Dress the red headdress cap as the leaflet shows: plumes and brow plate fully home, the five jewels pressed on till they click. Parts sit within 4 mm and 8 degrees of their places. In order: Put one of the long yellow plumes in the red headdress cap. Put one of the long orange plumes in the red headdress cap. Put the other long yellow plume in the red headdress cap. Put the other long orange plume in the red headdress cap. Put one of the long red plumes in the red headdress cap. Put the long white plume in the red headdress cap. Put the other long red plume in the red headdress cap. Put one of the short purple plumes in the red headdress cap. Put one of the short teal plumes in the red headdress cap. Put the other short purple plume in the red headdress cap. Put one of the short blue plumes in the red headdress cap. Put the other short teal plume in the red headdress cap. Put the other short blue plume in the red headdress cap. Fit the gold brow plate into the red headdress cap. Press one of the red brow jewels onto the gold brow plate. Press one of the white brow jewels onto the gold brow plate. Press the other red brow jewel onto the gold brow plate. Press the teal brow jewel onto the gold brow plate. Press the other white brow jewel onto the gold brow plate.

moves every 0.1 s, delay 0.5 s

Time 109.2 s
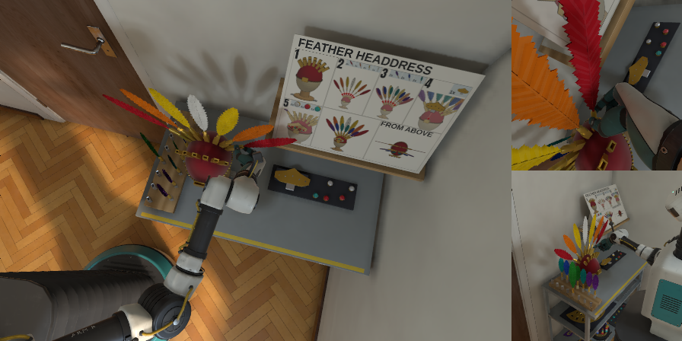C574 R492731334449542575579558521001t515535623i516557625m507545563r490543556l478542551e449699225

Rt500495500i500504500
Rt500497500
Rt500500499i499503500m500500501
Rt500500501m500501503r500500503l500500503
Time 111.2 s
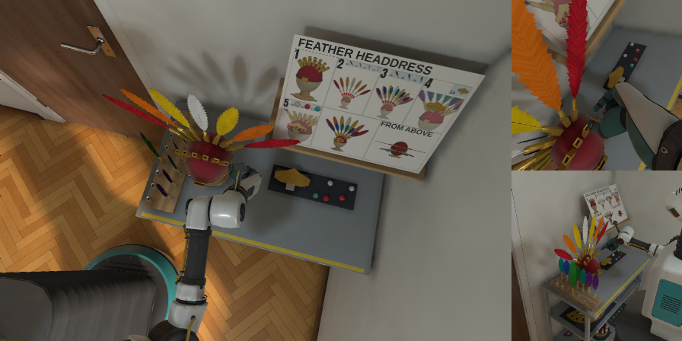C574 R489728317463564567590543509010t515529624i515564626m506543574r490540566l479539560e457694205

R477495476504514489500
R477495475506515491500
R477495475507516493500
R477495475508516495500
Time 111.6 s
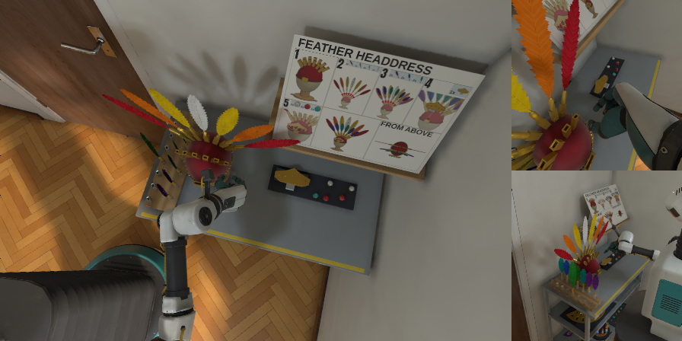C574 R481727306491574567598520491010t515529624i515564626m506543574r490540566l479539560e452700197

R478494475509516496500
R479494476509515497500
R480495478508514498500
R483496482507512499500
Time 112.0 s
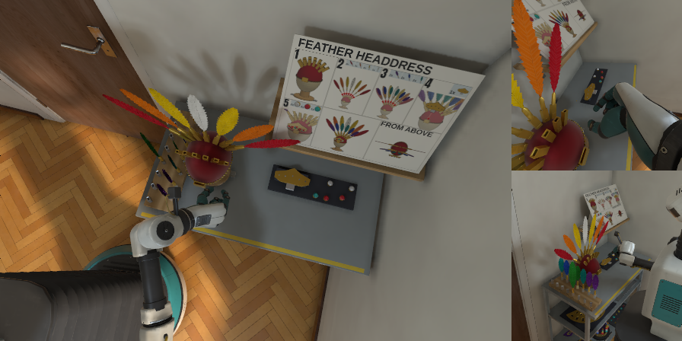C574 R474725296513568572596510473010t515529624i515564626m506543574r490540566l479539560e440711191

R487497486506509499500
hold
R498499500
hold
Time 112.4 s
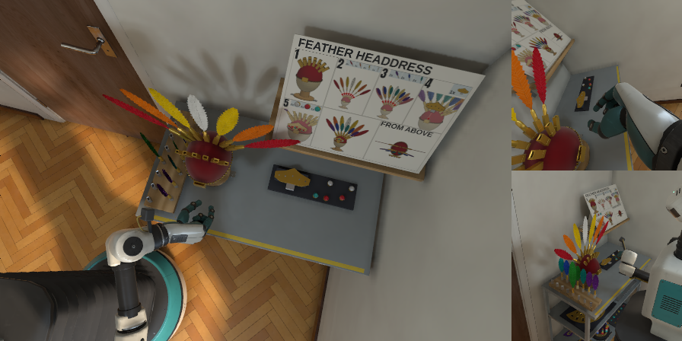C574 R465722284535556575587511452010t515529624i515564626m506543574r490540566l479539560e422721188

R499499501
B501501499
B504506495
B508513489
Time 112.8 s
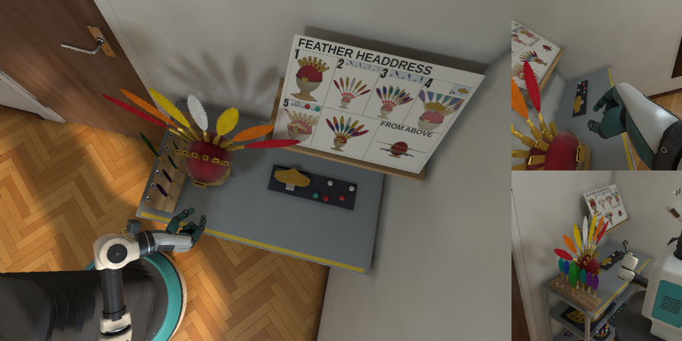C574 R463721282539553575584513447010t515529624i515564626m506543574r490540566l479539560e415724186

B512521483
B517528477
B521535472
B525541467
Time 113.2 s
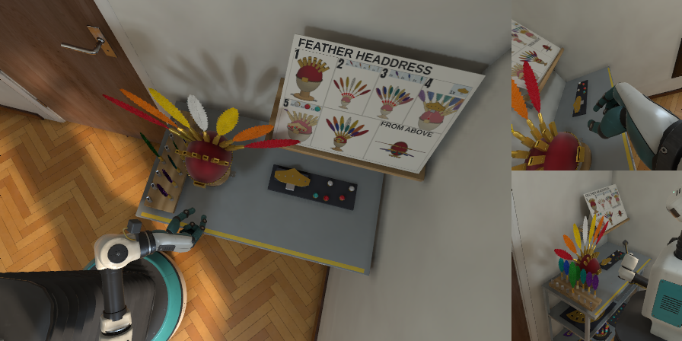C574 R463721281540553575584513447010t515529624i515564626m506543574r490540566l479539560e414724187

B529545462
B532549459
B534553456
B535556453
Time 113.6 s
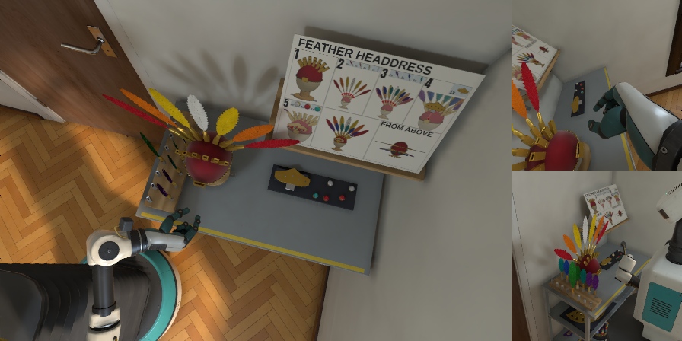C574 R457721282544553573580513442010t515529624i515564626m506543574r490540566l479539560e401724191

R499499502500501500500 B537558451
B538559451
R499499502 B538559451
B538558451
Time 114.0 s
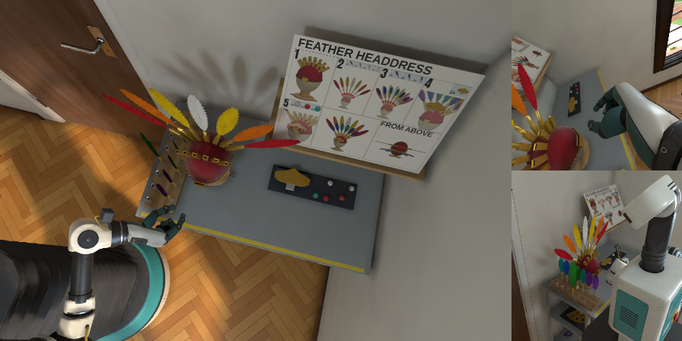C574 R446721284553553567573513432010t515529624i515564626m506543574r490540566l479539560e380724200

B537556453
B534554455
B531550458
B528545462
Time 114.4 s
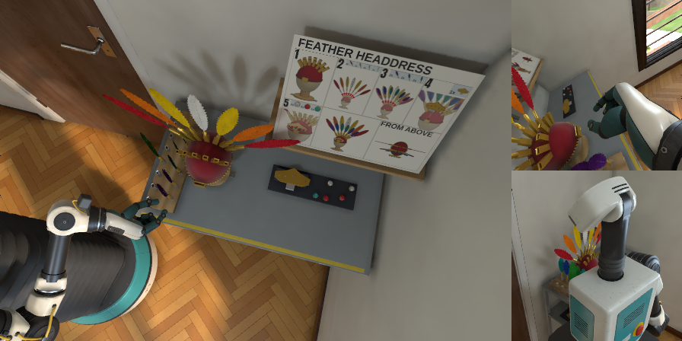C574 R434721288563553558561513422010t515529624i515564626m506543574r490540566l479539560e356724215

B526541466
B522535471
B517528477
B513522482
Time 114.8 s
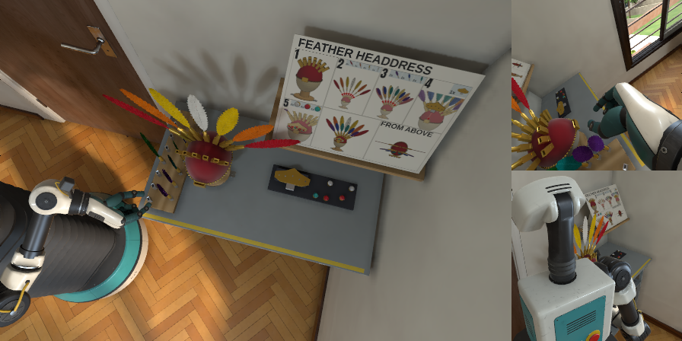C574 R423721294570553548550513414010t515529624i515564626m506543574r490540566l479539560e337724231

B509514488
B504507495
hold
hold
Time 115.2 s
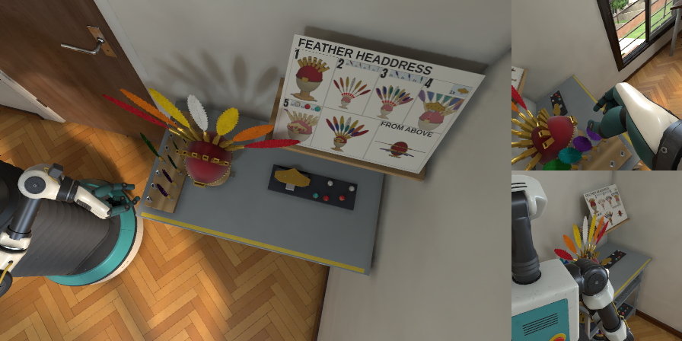C574 R416721298574553541541513410010t515529624i515564626m506543574r490540566l479539560e325724243

hold
hold
hold
hold
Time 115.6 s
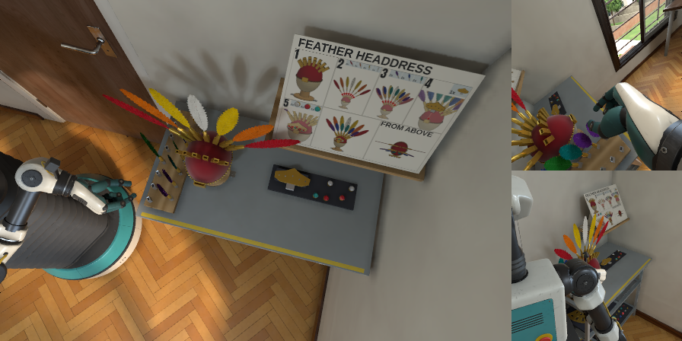C574 R415721299575553540540513409010t515529624i515564626m506543574r490540566l479539560e322724246

hold
hold
hold
R499501501
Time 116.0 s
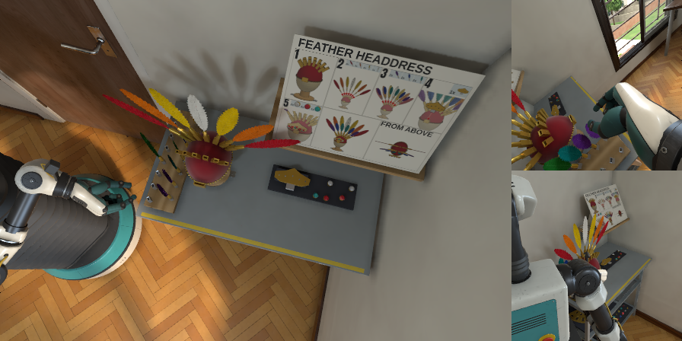C574 R415721298575553540540513409010t515529624i515564626m506543574r490540566l479539560e322724247

R499506502e501506498
R499512502e502514498
R499519501e503520497
R500522501e502521497
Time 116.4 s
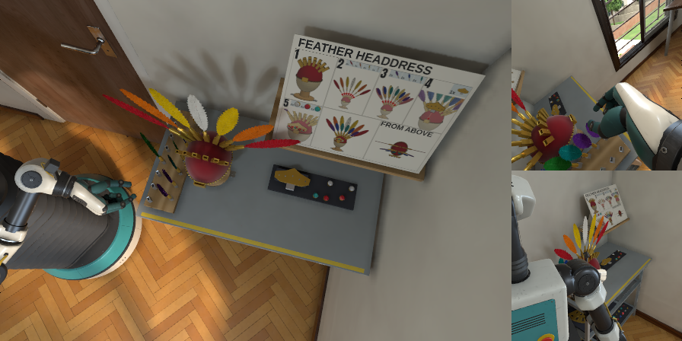C574 R415721298575553540540513409010t515529624i515564626m506543574r490540566l479539560e322724247

R500524501e501521497
R500523501e501521497
R499520501e502520498
R499519502e503520498
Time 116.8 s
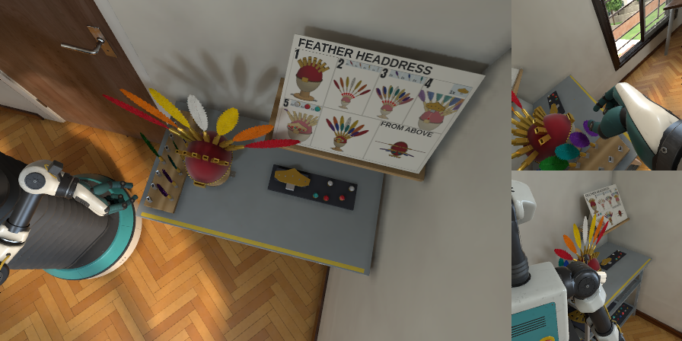C574 R415727299575553540540513409010t515529624i515564626m506543574r490540566l479539560e321729247

R499518502e503519497
R500519501e504519497
R500519501e504519496
R499520501e503519497
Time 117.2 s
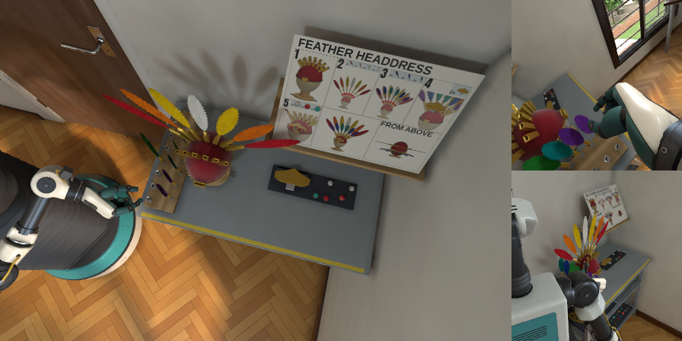C574 R415739299575553540540513409010t515529624i515564626m506543574r490540566l479539560e321739246

R499519501e503519497
R499519501e504519497
R500520501e504519496
R500517501e505518496
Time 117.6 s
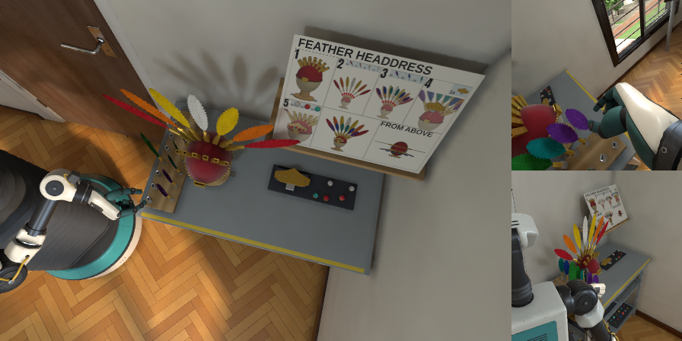C574 R415747299575553540540513409010t515529624i515564626m506543574r490540566l479539560e322748246

R500511501e508517496
R499505501e507511497
hold
hold
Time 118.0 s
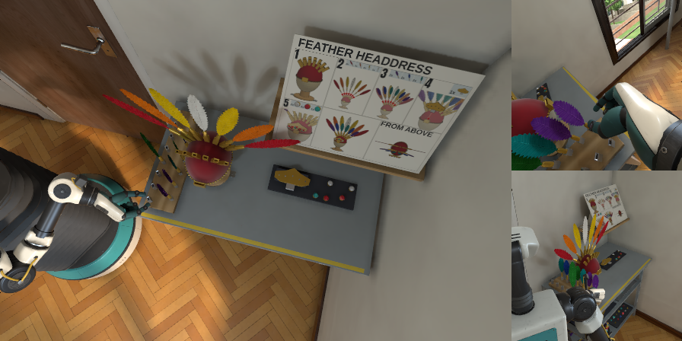C574 R415757299575553540540513409010t515529624i515564626m506543574r490540566l479539560e322756245

hold
hold
hold
R503507504497502499500
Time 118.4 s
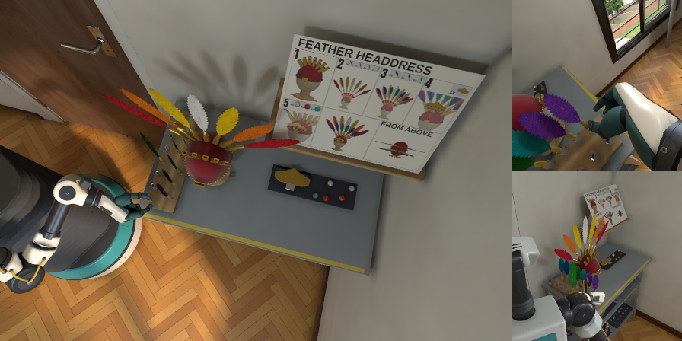C574 R415759299575553540540513409010t515529624i515564626m506543574r490540566l479539560e325762245

R506514508494505498500
R509518512492505498500
R511519513492504498500
R513517511494503499500
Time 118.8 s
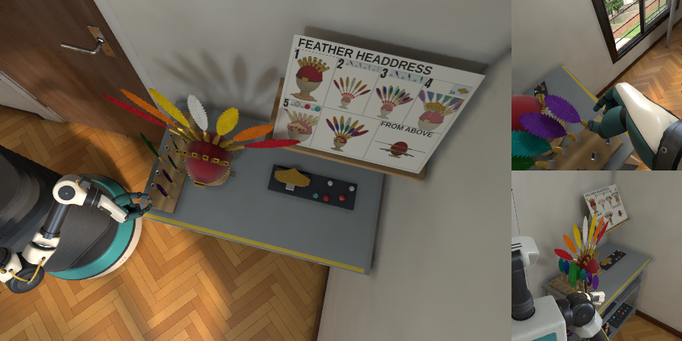C574 R415760299575553540540512409010t515529624i515564626m506543574r490540566l479539560e324762245

R512512507
R507506503
hold
hold
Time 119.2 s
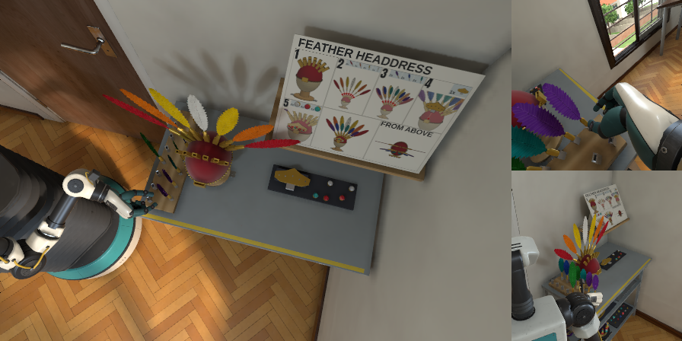C574 R420768303579554528533501406010t515529624i515564626m506543574r490540566l479539560e321767258

hold
hold
hold
hold
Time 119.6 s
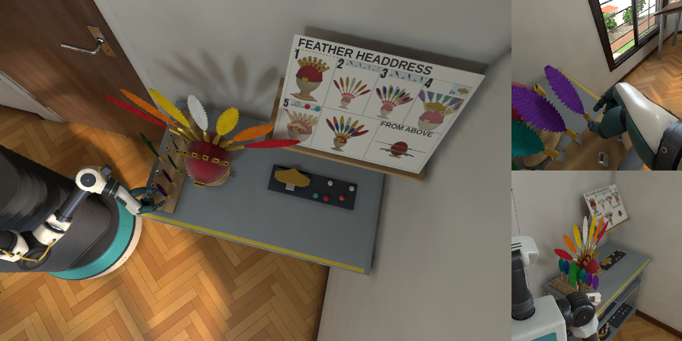C574 R423770304579555527533500406010t515529624i515564626m506543574r490540566l479539560e323767261

R500500501
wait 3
R503501502
R507503503
R509504503
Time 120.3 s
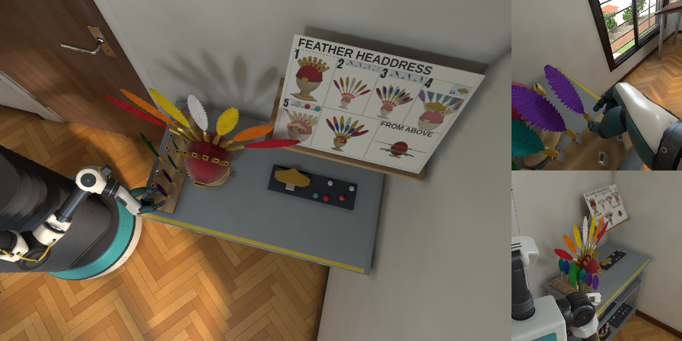C574 R423771304579555528533500406010t515529624i515564626m506543574r490540566l479539560e323767261

R509504503
R507503503
R504502503
R501500502
hold
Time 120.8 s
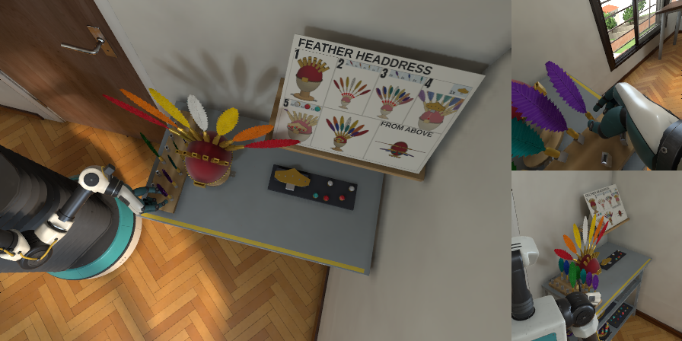C574 R426773305579555528533500406010t515529624i515564626m506543574r490540566l479539560e325767262

hold
Rt500505500i500493500
hold
Rt500505500i501492500
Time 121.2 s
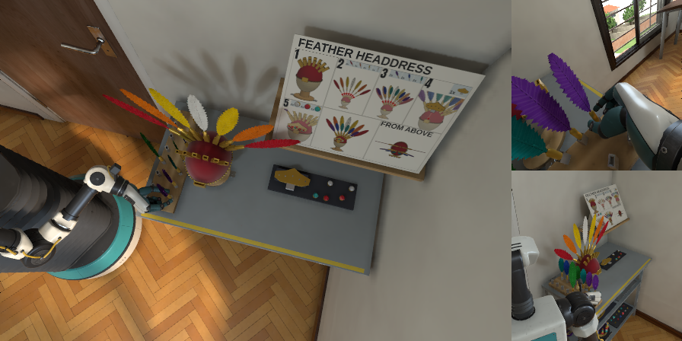C574 R428774306579555528533500406010t515529624i515564626m506543574r490540566l479539560e327767263

Rt500505500i501492499
Rt501502500i501496499
Rt501506498i501493497m500500499r500500499l500500499
Rt501511496i502489496m500500497r500500497l501500497
Rt501513495i502488495
Rt501513496i502488496m500500497r500500497l501501497
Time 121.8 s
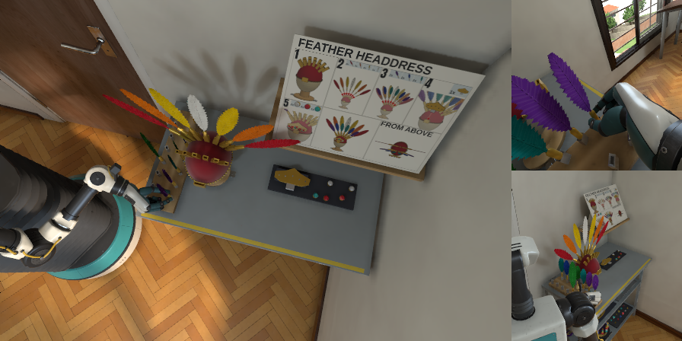C574 R428774306579555528533500406002t515533625i516558627m506543574r490540566l479539560e327767263

Rm500500497r500500497l501501497
Rt501512497m500500497
Rm500500497r500500497l500500498
hold
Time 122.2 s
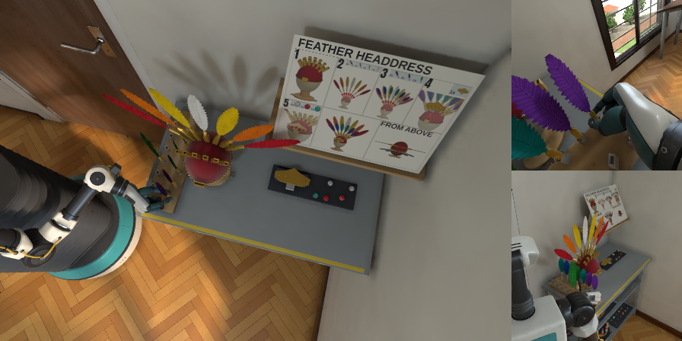C574 R428774306579555528533500406000t515534624i516556626m506544572r490540563l479539557e327767263

R499495500500499499500t501512496m500500497r500501497l500500498
R500488500
R500483500m500500497r500501498l500501498
R499482500
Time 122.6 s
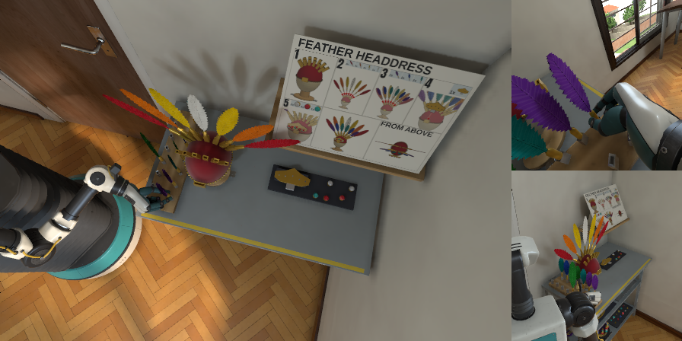C574 R428774306579555528533500406000t515534624i516556626m506544569r490540561l479540554e327767263

R500481499m500501498r500501499l500501499
R502477499499500500500
R508474496496500502500
R518471493492498504500t502512496m500500499r499501499l500501500
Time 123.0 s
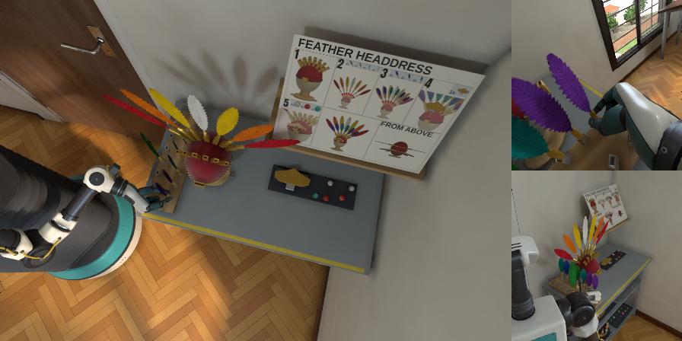C574 R428771306579554528534500406000t515535624i516556626m506544566r490541558l479540552e328767263

R529470493490495507500
R536471494489494511500
R539473497490492513500
R540474500493491513500
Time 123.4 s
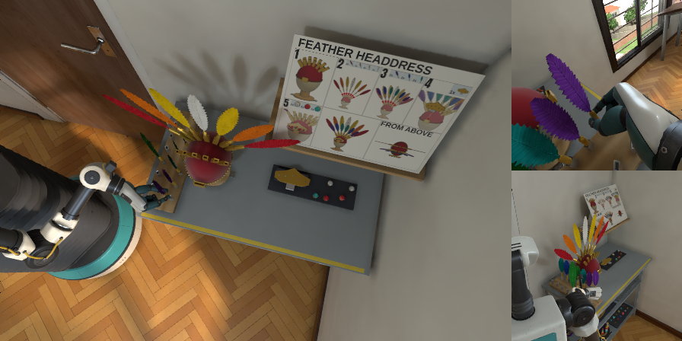C574 R429763305579555528534499406001t515535624i516556626m506545564r490542556l478541551e333765262

R541475503495490514500
R539477504498489514500
R537478504501488514500
R535479504504488513500
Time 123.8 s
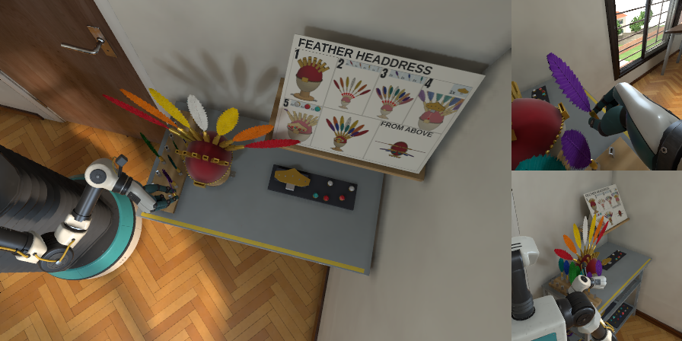C574 R442751302569568524542490410001t515535624i516556626m506545563r489543556l478542551e354756259

R532481505507489512500
R529481505509489511500
R526483505511489510500
R524484505512490509500
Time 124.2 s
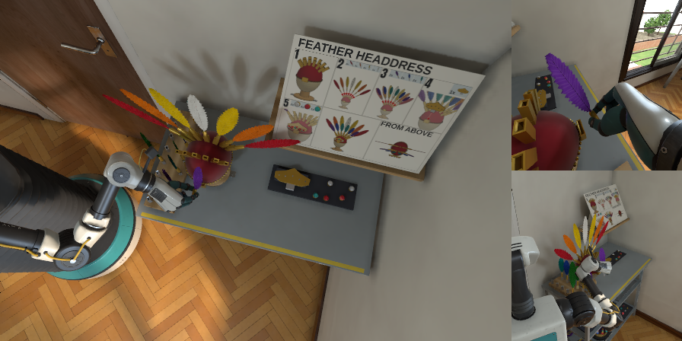C574 R460743304549582530557496418001t515535624i516556626m506545563r489543556l478542551e372742262

R522485505514491508500
R520486506515492507500
R518487506516493505500
R515487506516493504500
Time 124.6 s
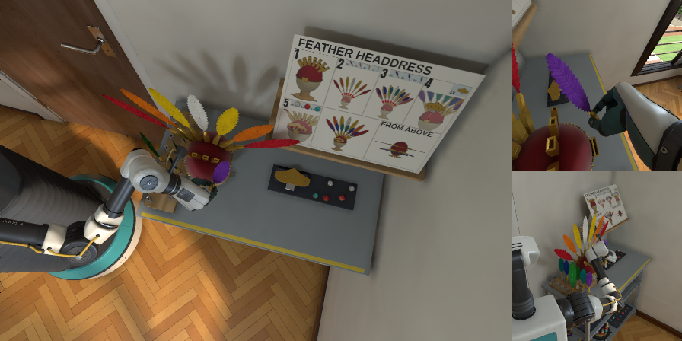C574 R474734307524585548571519432001t515535624i516556626m506545563r489543556l478542551e383730266

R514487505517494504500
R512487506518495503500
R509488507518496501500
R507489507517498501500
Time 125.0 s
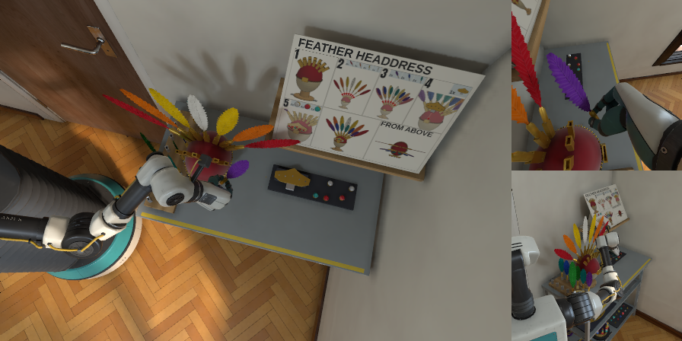C574 R483729310507574567575540448001t515535624i516556626m506545563r489543556l478542551e389719271

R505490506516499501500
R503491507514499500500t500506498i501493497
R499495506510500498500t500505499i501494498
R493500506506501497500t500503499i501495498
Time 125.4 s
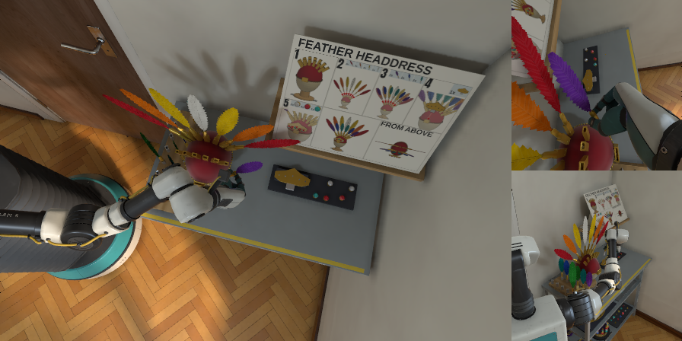C574 R488724313498557582576554465001t515535624i516556626m506545563r489543556l478542551e392710273

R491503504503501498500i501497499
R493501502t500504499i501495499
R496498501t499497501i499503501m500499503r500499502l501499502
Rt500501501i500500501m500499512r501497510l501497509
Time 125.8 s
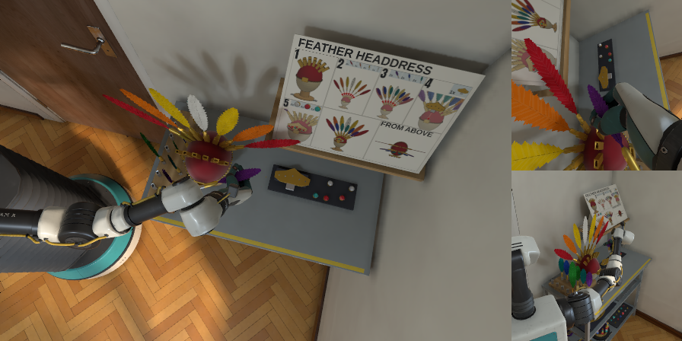C574 R491720316496537593577561479000t516540623i517550624m506545563r489543556l478542551e393708272

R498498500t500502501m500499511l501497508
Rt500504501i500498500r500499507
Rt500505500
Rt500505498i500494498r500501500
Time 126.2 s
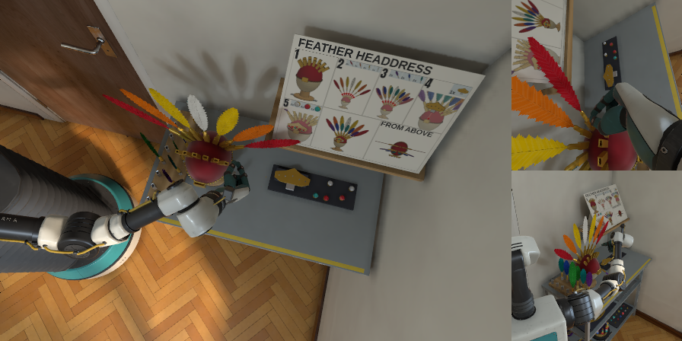C574 R489721318497533594578560481000t515539623i517550625m506545563r489543556l478542551e391712268

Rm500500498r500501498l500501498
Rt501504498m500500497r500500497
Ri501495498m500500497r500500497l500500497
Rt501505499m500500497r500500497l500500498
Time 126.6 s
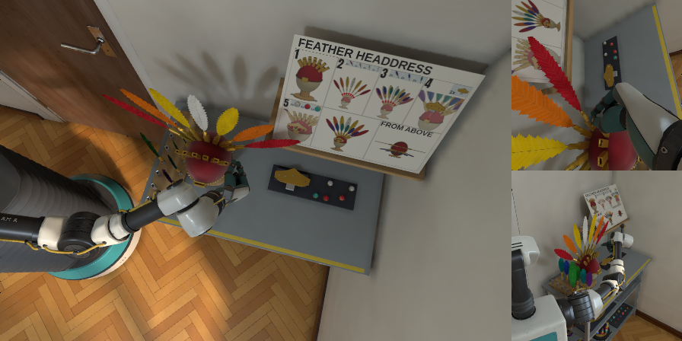C574 R489721318497533594578560481000t515539625i517552626m506543574r490540566l479539559e391712268

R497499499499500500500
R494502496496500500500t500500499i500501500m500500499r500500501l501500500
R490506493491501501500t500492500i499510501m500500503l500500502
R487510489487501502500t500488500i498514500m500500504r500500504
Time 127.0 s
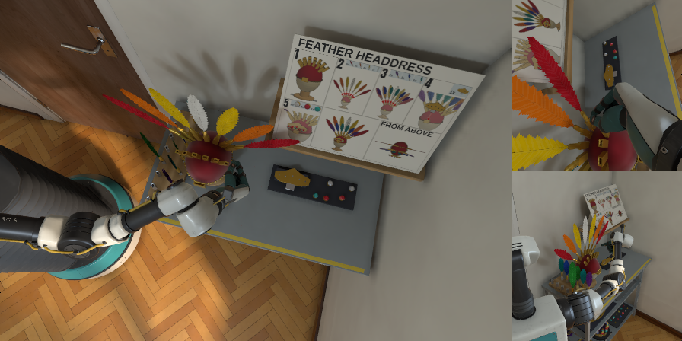C574 R489721318497533594578560481000t515540624i517551625m506544572r490540564l479540558e391712268

R485513487485501502500t500489500m500500504r500500502l500500502
R483515485483502501500i499507500r500500502
R482516484482503501500l501500501
R481516484482503501500
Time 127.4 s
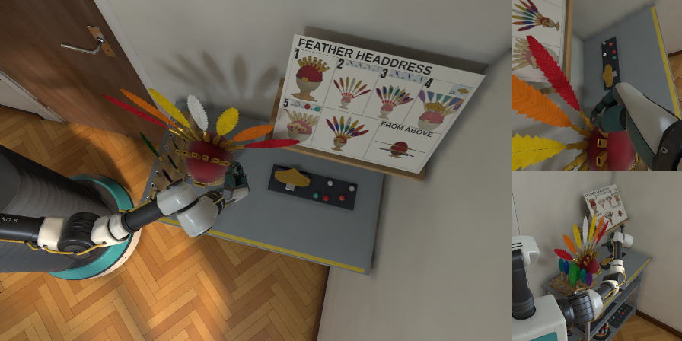C574 R488722316497538593578559478000t515539624i517552625m506544570r490540562l479539556e390713266

R481516484482503501500l500500501
R480515483482503501500
R480515483482504501500
R479516483482504500500
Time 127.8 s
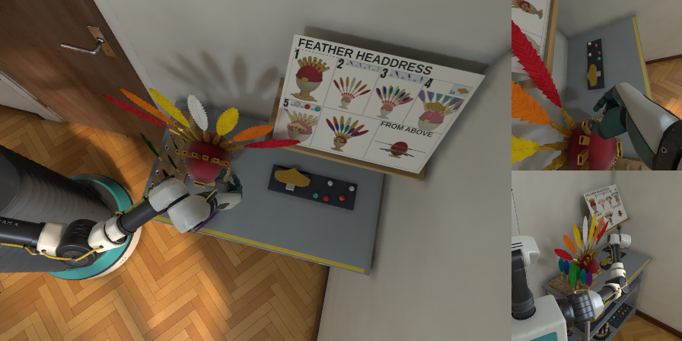C574 R482730310499558581575554462012t515528624i515565626m506544574r490540565l479539559e388718261

R478516483482504500500
R478516482482505499500
R477517482483505499500
R475519481482505499500
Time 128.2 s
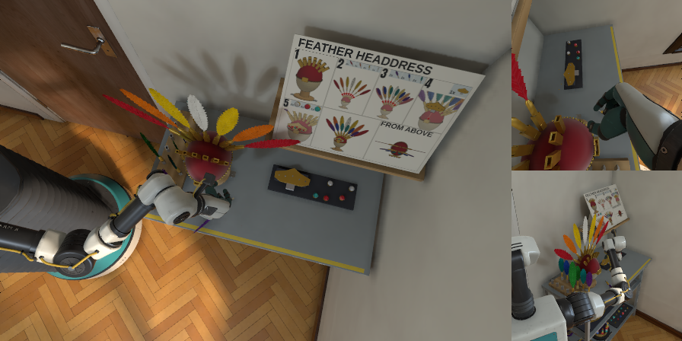C574 R475738302502578563572542445012t515527624i515565626m506544574r490540566l479539560e384722256

R474520480482505499500
R474524481484506498500
R476527481485506498500
R481529484487505499500
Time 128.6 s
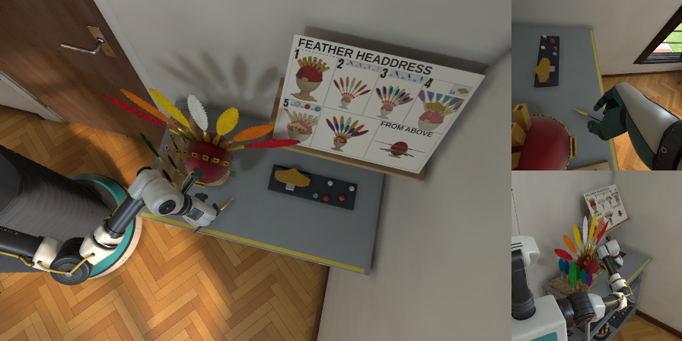C574 R466747293507592539568525431012t515527624i515565626m506544574r490540566l478539560e380727251

R488528489491503499500
R495525494
R499519497498501500500
R500509499
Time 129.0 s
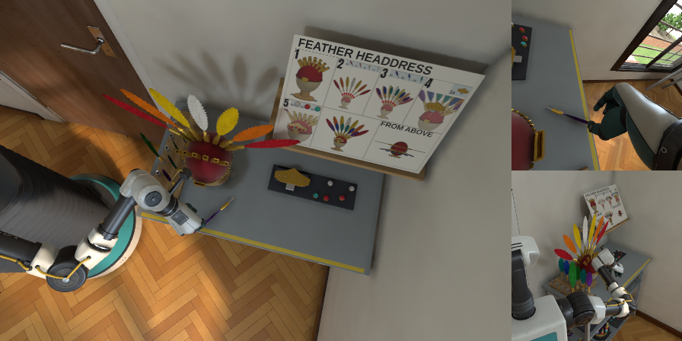C574 R456757284512598514562504422012t515527624i515565626m506544574r490540566l478539560e373734247

hold
hold
hold
hold
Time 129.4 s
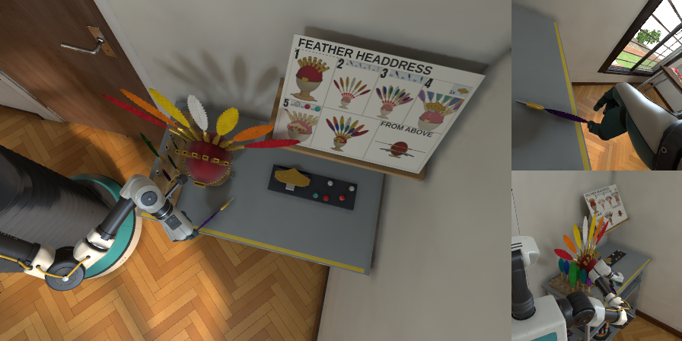C574 R452769279513599503559494419012t515527624i515565626m506544574r490540566l478539560e368741249

hold
R499497500
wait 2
R498499500
R499503501500499498500
R499508502501499496500
